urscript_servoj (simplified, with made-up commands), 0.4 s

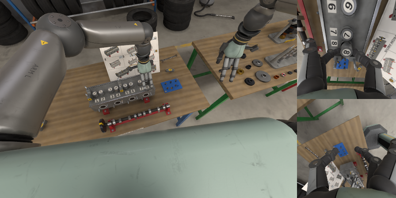R joints 122 65 -126 100 -81 11 -48, 492 -443 314, -1 0 -100, -99 17 1, 42, tips 0 -31 145, 23 103 129, 0 29 147, -23 102 129. L joints 92 -5 -117 63 -66 14 -10, 575 -45 175, 0 0 -100, 99 16 0, 27, tips 0 23 144, 23 -85 143, 0 -21 146, -23 -81 144. Torso joints 856. Base. Camera 118 -11 782, 44 -6 -90, -13 -99 0
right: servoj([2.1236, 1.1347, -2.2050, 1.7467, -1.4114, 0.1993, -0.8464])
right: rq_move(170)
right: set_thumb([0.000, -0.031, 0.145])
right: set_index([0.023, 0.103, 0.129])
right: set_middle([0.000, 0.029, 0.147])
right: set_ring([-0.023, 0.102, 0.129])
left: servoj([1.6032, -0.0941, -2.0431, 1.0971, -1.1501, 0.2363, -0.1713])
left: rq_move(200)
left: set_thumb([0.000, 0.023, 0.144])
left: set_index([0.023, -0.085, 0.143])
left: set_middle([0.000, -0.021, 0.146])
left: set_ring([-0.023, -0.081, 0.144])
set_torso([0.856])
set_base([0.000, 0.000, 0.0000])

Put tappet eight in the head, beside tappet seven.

right: set_index([0.023, 0.102, 0.129])
left: servoj([1.5859, -0.1086, -2.0518, 1.0739, -1.1408, 0.2326, -0.1755])
left: rq_move(229)
left: set_thumb([0.000, 0.014, 0.142])
left: set_index([0.023, -0.089, 0.140])
left: set_middle([0.000, -0.006, 0.141])
set_base([0.000, 0.000, -0.0003])
